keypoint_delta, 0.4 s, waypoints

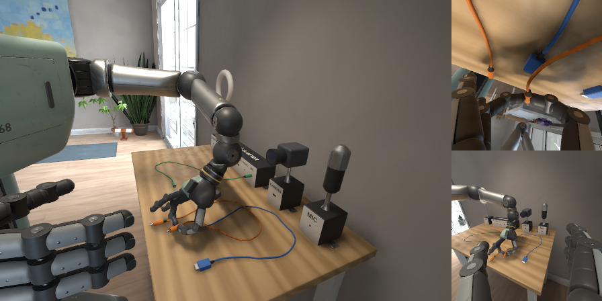R -144 153 194, 63 7 77, 77 -4 -63, 126, tips 0 -75 145, 23 74 147, 0 74 147, -23 74 147. L -105 389 451, -52 79 -32, 68 16 -71, 5, tips 0 14 129, 23 -87 141, 0 -9 131, -23 -79 144. Base. Camera 426, 2 35 93, 100 -6 0

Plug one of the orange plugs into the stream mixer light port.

R500500500500500500500500500 L493486605533497469531495445t500491495i500507503m500515491r500503501 B500500500
